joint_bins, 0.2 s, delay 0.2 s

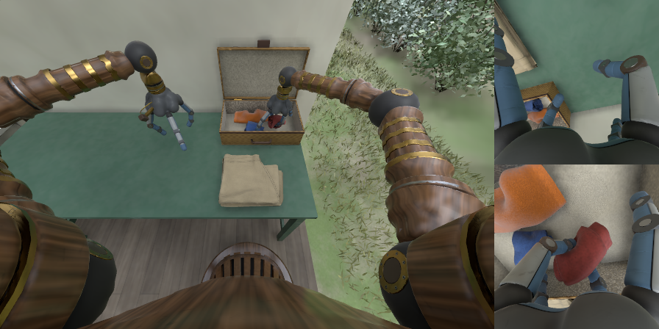R joints 27 85 -101 68 89 -71 -170, 859 -156 880, 10 6 -99, -85 -52 -12, 11, tips 0 -14 179, 122 0 174, -3 17 179, -121 0 175. L joints 60 92 -88 110 92 -91 -12, 646 317 1036, 0 0 -100, -47 88 -1, 90, tips 0 55 179, 146 0 158, 0 -55 179, -146 0 157. Torso joints 319. Base. Head 0 56. Camera 109 2 1551, 55 0 -83, 1 -100 0

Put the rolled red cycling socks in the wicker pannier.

127 125 127 126 126 130 127 0 128 128 128 128 128 128 128 128 128 128 128 128 128 128 128 128 128 128 128 117 128 128 128 128 128 128 128 128 128 128 128 128 127 128 128 128 128 128
